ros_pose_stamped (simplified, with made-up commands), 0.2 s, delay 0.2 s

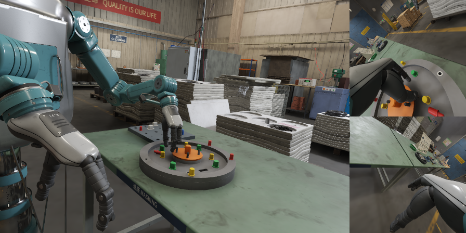R 473 -206 137, 0 0 -100, 100 0 0, 96, tips 15 -12 123, 21 106 124, 4 106 125. L 459 243 81, 0 1 -100, -75 66 1, 20, tips 15 -19 124, 15 -64 126, 6 -43 74. Base. Camera 693 -434 342, -31 93 -21, 94 34 9
right_pose: {position: {x: 0.4733, y: -0.2063, z: 0.1370}, orientation: {x: -0.707, y: -0.707, z: 0.000, w: 0.000}}
right_gripper: {position: 0.0960}
right_thumb: {thumb_x: 0.0150, thumb_y: -0.0120, thumb_z: 0.1231}
right_index: {index_x: 0.0212, index_y: 0.1056, index_z: 0.1243}
right_middle: {middle_x: 0.0040, middle_y: 0.1063, middle_z: 0.1253}
left_pose: {position: {x: 0.4589, y: 0.2430, z: 0.0807}, orientation: {x: 0.410, y: -0.912, z: -0.003, w: 0.000}}
left_gripper: {position: 0.0197}
left_thumb: {thumb_x: 0.0151, thumb_y: -0.0190, thumb_z: 0.1244}
left_index: {index_x: 0.0151, index_y: -0.0643, index_z: 0.1256}
left_middle: {middle_x: 0.0062, middle_y: -0.0433, middle_z: 0.0745}
base: {forward: 0.0000, left: 0.0000, turn_left: 0.000}

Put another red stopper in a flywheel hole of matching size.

right_pose: {position: {x: 0.4735, y: -0.2063, z: 0.1372}, orientation: {x: -0.707, y: -0.707, z: 0.000, w: 0.000}}
left_pose: {position: {x: 0.4279, y: 0.2612, z: 0.0809}, orientation: {x: 0.260, y: -0.966, z: 0.001, w: 0.004}}
left_gripper: {position: 0.0078}
left_thumb: {thumb_x: 0.0152, thumb_y: -0.0304, thumb_z: 0.1235}
left_index: {index_x: 0.0165, index_y: -0.0558, index_z: 0.1236}
left_middle: {middle_x: 0.0062, middle_y: -0.0433, middle_z: 0.0725}
base: {forward: -0.0001, left: 0.0000, turn_left: 0.000}
